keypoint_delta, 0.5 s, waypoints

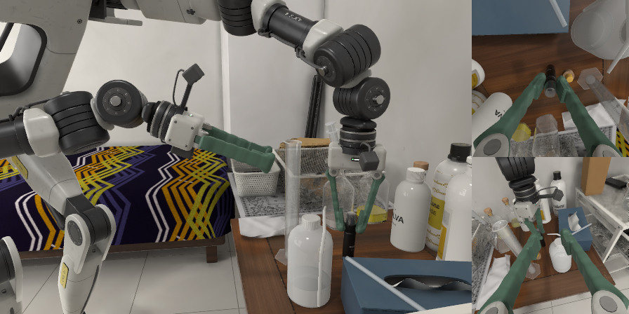R 43 149 548, 93 38 -2, -2 -1 -100, 38. L 222 305 603, -1 100 0, -96 0 29, 19. Camera 412, -1 26 97, 100 2 0

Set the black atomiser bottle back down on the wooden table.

R500500501500499499499500499 L500525499509500497495499502
